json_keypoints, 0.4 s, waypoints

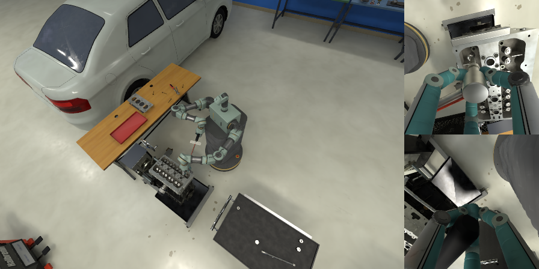R 320 -48 969, 21 -2 -98, -58 80 -15, 2, tips 0 -7 148, 2 7 147, 12 -5 138. L 647 194 1028, 13 6 -99, 80 58 14, 14, tips 0 22 145, 11 -7 145, -9 -5 145. Base. Camera 713 736 2515, -24 -44 -87, -79 60 -9
{"right": {"points": [294.2, -44.9, 1086.5, 326.4, -56.5, 970.9, 313.4, -38.7, 967.7], "thumb": [0.0, -7.1, 148.3], "index": [1.7, 7.2, 147.4], "middle": [12.1, -4.7, 137.6]}, "left": {"points": [631.3, 187.3, 1146.6, 660.7, 204.0, 1030.2, 633.4, 184.0, 1025.5], "thumb": [0.0, 21.8, 145.0], "index": [11.3, -7.2, 144.6], "middle": [-8.5, -5.5, 145.2]}, "base": [0.0, 0.0, 0.000]}

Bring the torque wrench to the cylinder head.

{"right": {"points": [299.1, -47.4, 1047.3, 336.5, -52.7, 932.9, 324.7, -36.8, 930.1], "thumb": [0.0, -2.1, 146.3], "index": [1.3, 1.0, 145.5], "middle": [-0.2, 0.0, 145.7]}, "left": {"points": [629.4, 190.3, 1130.4, 664.7, 212.1, 1015.4, 627.7, 184.7, 1008.3], "thumb": [-2.0, -10.2, 124.0], "index": [-18.9, 17.7, 114.6], "middle": [22.4, 15.5, 116.6]}}
